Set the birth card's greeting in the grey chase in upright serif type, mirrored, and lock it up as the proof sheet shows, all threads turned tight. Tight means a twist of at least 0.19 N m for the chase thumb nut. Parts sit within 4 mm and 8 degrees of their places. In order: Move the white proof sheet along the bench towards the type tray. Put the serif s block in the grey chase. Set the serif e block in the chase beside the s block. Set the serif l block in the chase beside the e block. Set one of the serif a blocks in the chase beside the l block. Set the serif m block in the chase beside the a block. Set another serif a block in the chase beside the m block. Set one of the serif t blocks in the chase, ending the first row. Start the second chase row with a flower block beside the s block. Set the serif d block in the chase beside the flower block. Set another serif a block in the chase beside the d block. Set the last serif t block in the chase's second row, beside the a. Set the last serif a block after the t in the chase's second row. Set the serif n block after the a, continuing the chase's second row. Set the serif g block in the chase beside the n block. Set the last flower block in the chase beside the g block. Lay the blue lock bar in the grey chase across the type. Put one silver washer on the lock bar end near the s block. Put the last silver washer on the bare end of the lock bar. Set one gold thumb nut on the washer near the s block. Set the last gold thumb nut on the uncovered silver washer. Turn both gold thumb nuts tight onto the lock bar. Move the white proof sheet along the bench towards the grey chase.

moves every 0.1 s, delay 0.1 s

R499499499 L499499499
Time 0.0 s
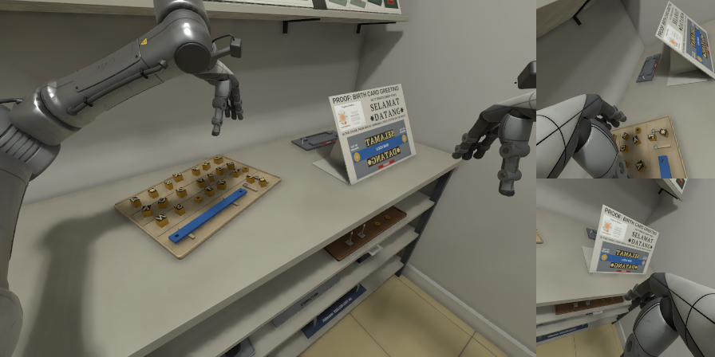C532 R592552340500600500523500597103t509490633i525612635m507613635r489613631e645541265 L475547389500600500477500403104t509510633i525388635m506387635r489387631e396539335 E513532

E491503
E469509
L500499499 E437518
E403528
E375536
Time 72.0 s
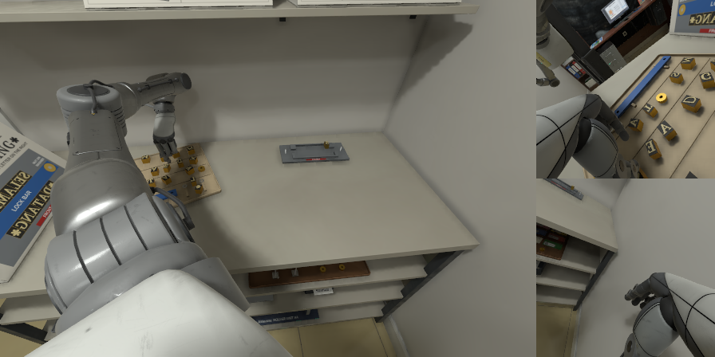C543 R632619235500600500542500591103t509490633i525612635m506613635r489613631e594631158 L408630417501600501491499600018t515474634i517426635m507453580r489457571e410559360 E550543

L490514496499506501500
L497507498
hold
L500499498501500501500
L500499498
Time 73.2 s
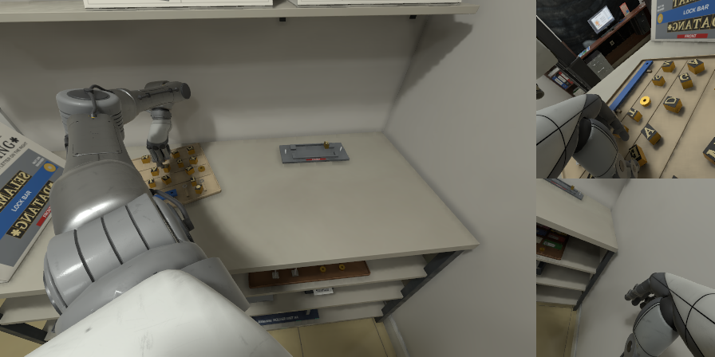C543 R632619235500600500542500591103t509490633i525612635m506613635r489613631e594631158 L404634416500600500499500600018t515474634i517426635m507453580r489457571e409561359 E550543

hold
hold
L500504498
L501510498500501500500
L501512499
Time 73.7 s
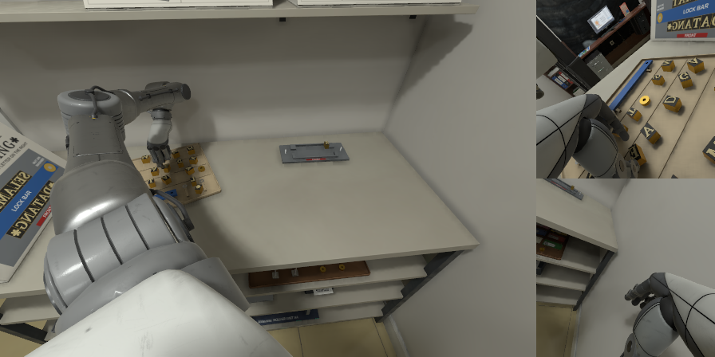C543 R632619235500600500542500591103t509490633i525612635m506613635r489613631e594631158 L404635416500600500499500600018t515474634i517426635m507453580r489457571e409562359 E550543

L500511499
L499507498
L500503498
hold
hold
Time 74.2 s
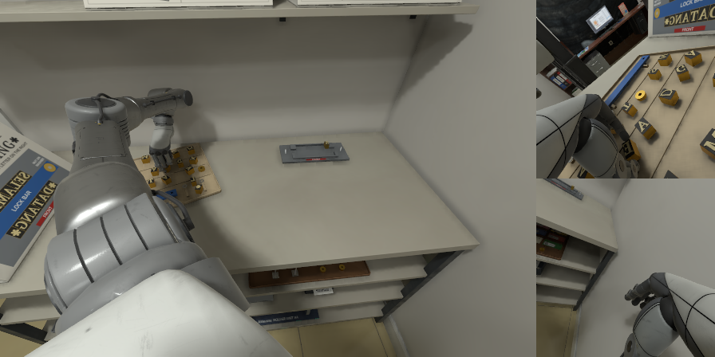C543 R632619235500600500542500591103t509490633i525612635m506613635r489613631e594631158 L404640416500600500500500600018t515474634i517426635m507453580r489457571e410565360 E550543

hold
Lt500498500i499503500
Lt501497500i500504500
Li500504500
Lt500497501i500505500
Lt500497501i500504500
Lt500497500i500505500
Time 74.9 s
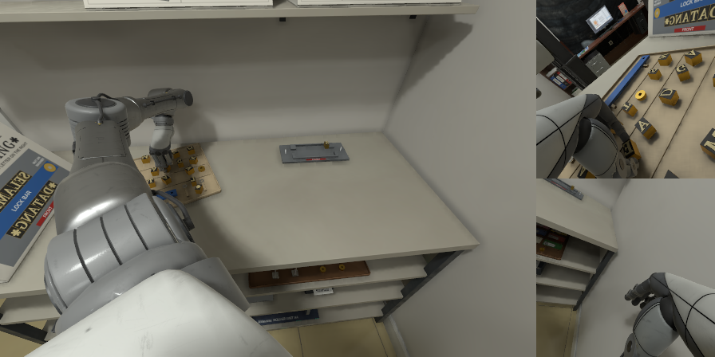C543 R632619235500600500542500591103t509490633i525612635m506613635r489613631e594631158 L404640416500600500500500600013t515471634i516430635m507453580r489457571e410565360 E550543

Li500503499
Lt501491497i502509497m500500498r500500499
Lt501485496i502515495m500500496r500500497
Lt502482495i503516495
L500492498t501483495i502516495m500500497r500500497
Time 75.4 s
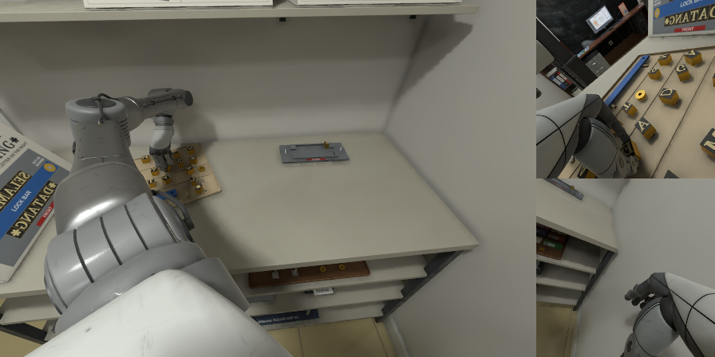C543 R632619235500600500542500591103t509490633i525612635m506613635r489613631e594631158 L404640416500600500500500600010t515469634i517433635m507453577r489457569e410566360 E550543

L500482498t501483495m500500497r500500497
L507474500500495500500t501483495m500500497r500500497
L520470503500487500500t501484495m500500497r500499497
L537476507500478500500t501484495m500500497r500499497
L551487510500469500500t501484495m500500497r500499497
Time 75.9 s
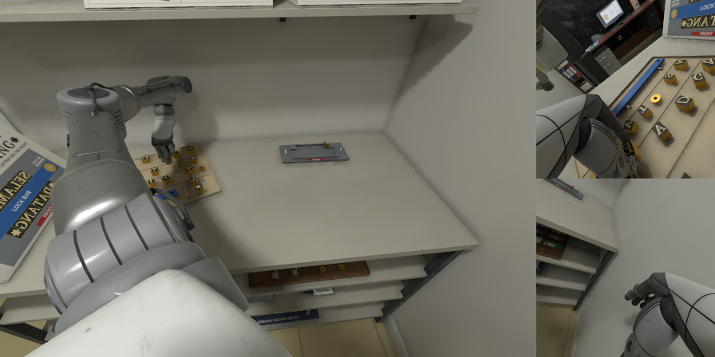C543 R632619235500600500542500591103t509490633i525612635m506613635r489613631e595631158 L410630417500600500487500599009t515468634i516432635m507453573r489456564e410560360 E550543

L560496513500464499500t501484496m500500497r500499497
L562499513500462499500t501484496m500499497e508503505
L563499513500461499500t501484496r500499498e503498501
L563497512501461499500t501484495r500498499
L563497512501462498500t501484495m500499499
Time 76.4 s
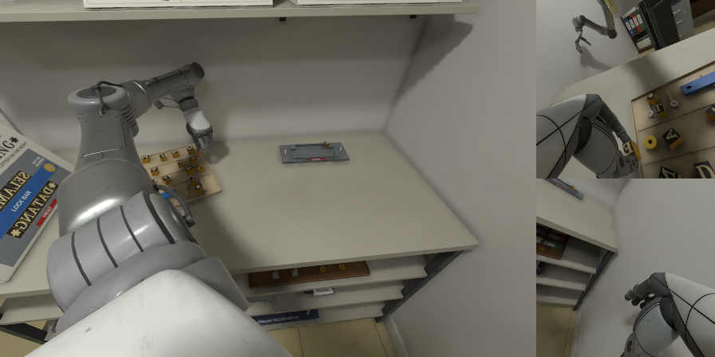C543 R632619235500600500542500591103t509490633i525612635m506613635r489613631e594631158 L441628424498600499429499570010t515468634i516432635m507452568r489455561e414561362 E550543

L563498513501461498500t501484495
L563498514501461498500t501484495
L563498513502461498500t501484495e499490499
L563498513502461499500t501484495
L563498513502461499500t501484495
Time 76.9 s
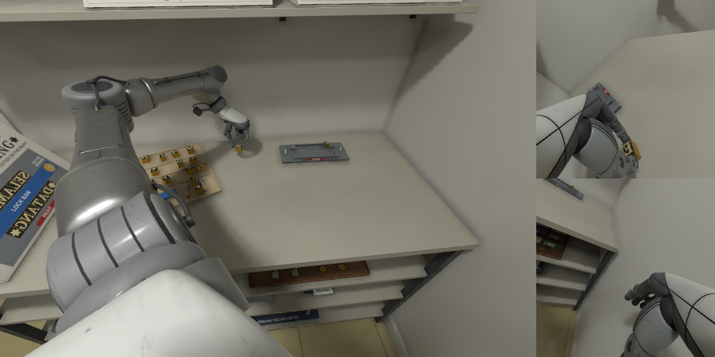C543 R632619235500600500542500591103t509490633i525612635m506613635r489613631e595631158 L475628432498600499400498507010t515468634i516432635m507451567r489453560e413558362 E550543

L562497513502462498500t501484495
L561497513503463498500t501484495
L562497512503463499500t501484495
L564498512503463498500t501484495
L566498513503462498500t501484495
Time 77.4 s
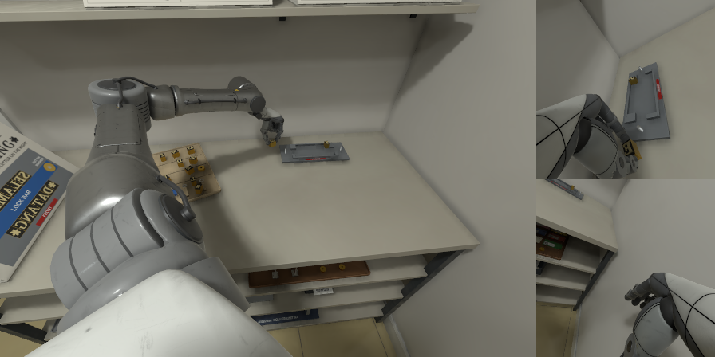C543 R632619235500600500542500591103t509490633i525612635m506613635r489613631e595631158 L507627439498600498419497442010t516468634i516432635m507451567r489453560e421559367 E550543

L565498513503462499500t501484496i503517495
L565497513503461500500t501484496
L564497513502462500500t501484495
L561497512502464500500t501483495
L554499510502468501500t501483495
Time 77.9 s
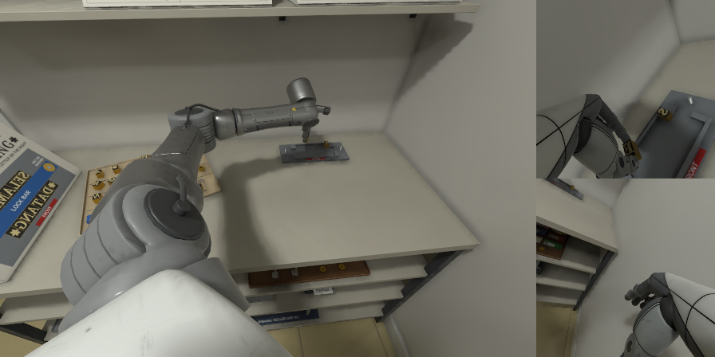C543 R631619235500600500542500591103t509490633i525612635m506613635r489613631e594631158 L540627447501600498475498403010t515468634i517432636m507451567r489453560e452578375 E550543

L542502506503475501500t501484495
L526507503503485501500t501484495
L513509501502492501500t501484495
L504506500t501484495
Lt501484495
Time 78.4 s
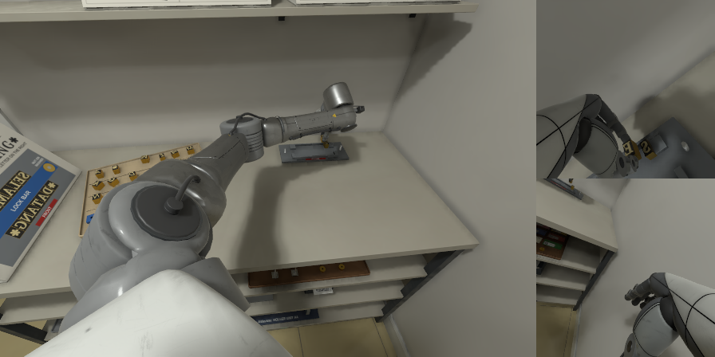C543 R631619235500600500542500591103t509490633i525612635m506613635r489613631e594631158 L555630450500600500507500400010t515468634i517432636m507451567r489453560e482583373 E550543

Lt501484495
Lt501484495
Lt501484495
Lt501484495
L499499499t501484495
Lt501484495
L499499499t501484495
Lt501484495
Lt501484495
L499499499t501484495
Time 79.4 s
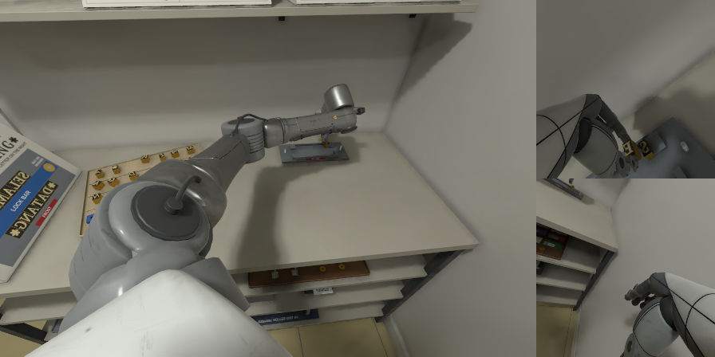C543 R631619235500600500542500591103t509490633i525612635m506613635r489613631e594631158 L555631450500600500507500400010t515468634i517432636m507451567r489453560e483584373 E550543

L499504499500498500500t501484495
L498510500500497500500t501484495
L499513500t501484496
L499511500t501484496
L500507500t501484496
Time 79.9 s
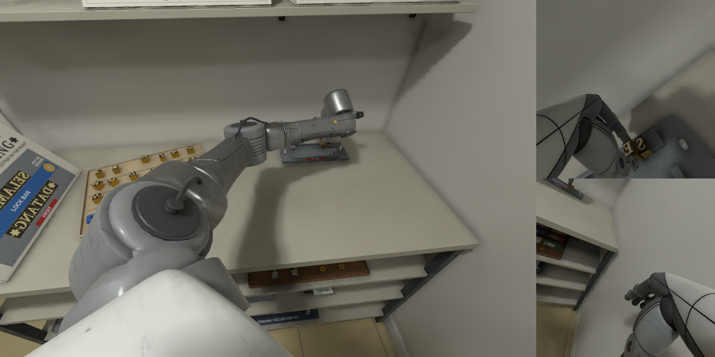C543 R631619235500600500542500591103t509490633i525612635m506613635r489613631e594631158 L555636451500600500510500400010t515469634i517433636m507451567r489453560e484586372 E550543

L502504501t502483495
L502501501t502483495
L500500500t502483495i502516494e505497500
Lt502483495
Lt502483495
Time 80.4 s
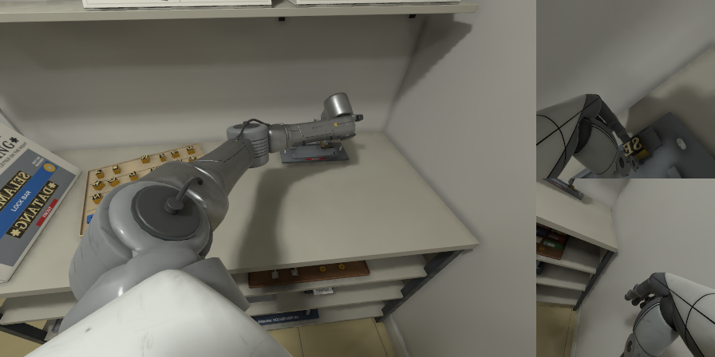C543 R631619235500600500542500591103t509490633i525612635m506613635r489613631e594631158 L556638451500600500510500400010t515469634i517433635m507451567r489453560e486587372 E550543

Lt502483495
hold
L500499499t502486496i502512496
Lt501495499i501505499
Lt500501500i500499500
hold
Li500499500
Lt500501500
Lt500502500i500498500
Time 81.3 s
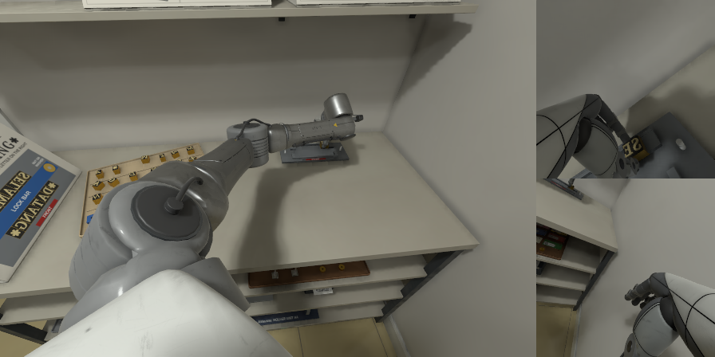C543 R631619235500600500542500591103t509490633i525612635m506613635r489613631e594631158 L556638451500600500510500400014t515472634i517431635m507451567r489453560e486586372 E550543

hold
Lt500501500m500500501
Lt500499500i500498500m500501506r500502505
hold
Lm500503506r500501506
Li499499500m499501506r500501506
Lm499500506r500501505
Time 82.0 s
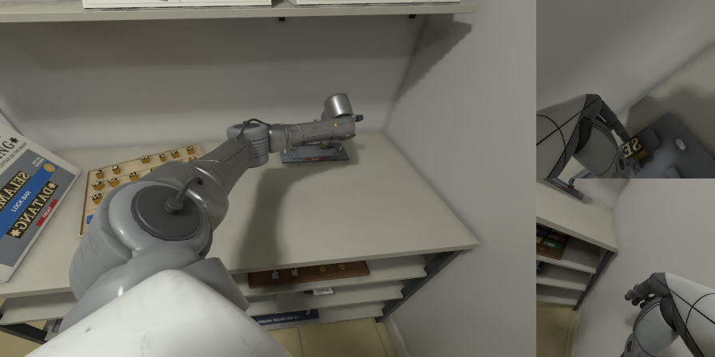C543 R631619235500600500542500591103t509490633i525612635m506613635r489613631e594631158 L556638451500600500510500400015t515472634i517428635m507453573r489455565e486586372 E550543

L499497499
L499489499
L497480497500499500500
L487476488r500501501
L475479477500498500500m500500501
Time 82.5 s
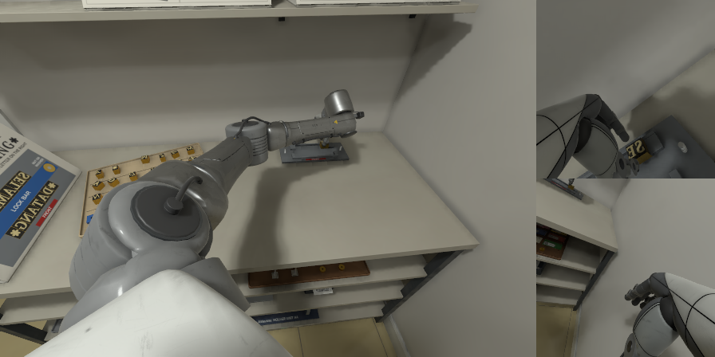C543 R631619235500600500542500591103t509490633i525612635m506613635r489613631e594631158 L555634451500600500510500401016t515472634i516427635m507453579r489456570e485585372 E550543

L463487466e449502504
L456495459499497500500e443502501
L453500456499496500500e443501497
L453500455498497500500
L452500454498497501500
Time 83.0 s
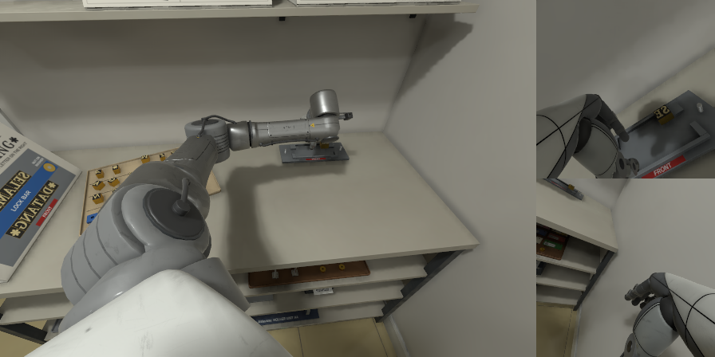C543 R631619235500600500542500591103t509490633i525612635m506613635r489613631e594631158 L537628434501600502515502401015t515472634i516427635m507454580r489457571e457585374 E550543

L451500455498497501500
L450500457498496501500e449488488
L449500459498496501500e451481487
L447500462499496501500e450475484
L444500465499496501500
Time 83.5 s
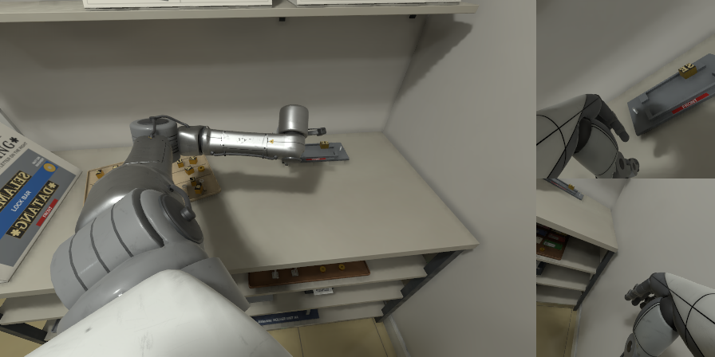C543 R632619235500600500542500591103t509490633i525612635m506613635r489613631e594631158 L512628411501600501521501402015t515472634i516427635m507454580r489457571e428580368 E550543

L441500470498496501500
L440499475498496501500
L450499483499496501500e470434481
L463499490e493425489
L472499495500498501500e515410495
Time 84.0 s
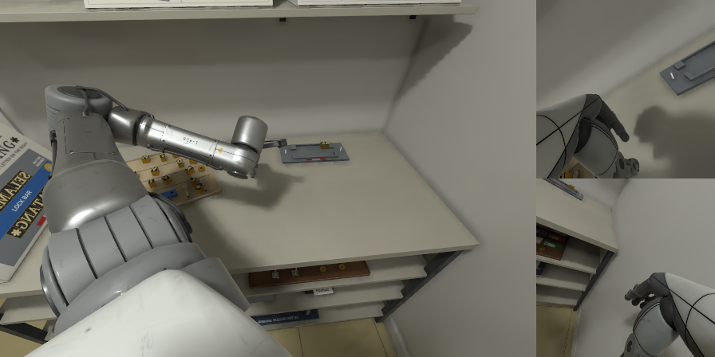C543 R632619235500600500542500591103t509490633i525612635m506613635r489613631e595631159 L483629397501600501527501404015t515472634i516427635m507454580r489457571e405555356 E550543

L473499495499498500500e536403495
L465499495499497500500e542413490
L451498498499497500500e532432484
L439496502499496500500
L434498504499495500500
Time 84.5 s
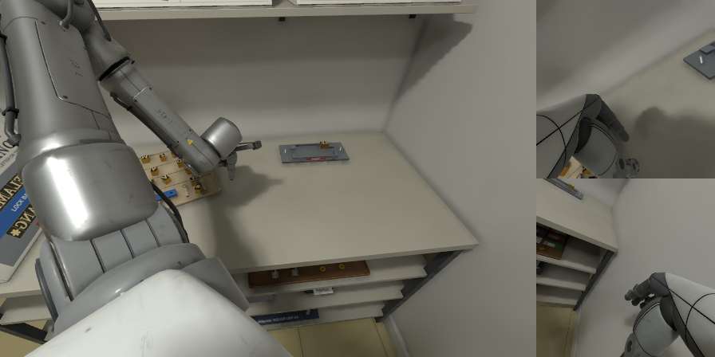C543 R632619235500600500542500591103t509490633i525612635m506613635r489613631e594631159 L464629396500600501531501405015t515472634i516427635m507454580r489457571e418511351 E550543

L437501504500495501500
L447503504500496501500e490495489
L461507502e486504494
L477513501500498500500
L489514500
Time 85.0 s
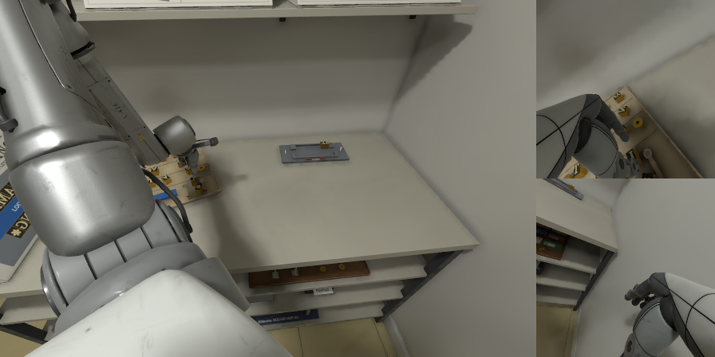C543 R632619235500600500542500591103t509490633i525612635m506613635r489613631e594631159 L436630398500600500538500407015t515472634i516427635m507454580r489457571e417503344 E550543

L496508499
hold
hold
hold
hold
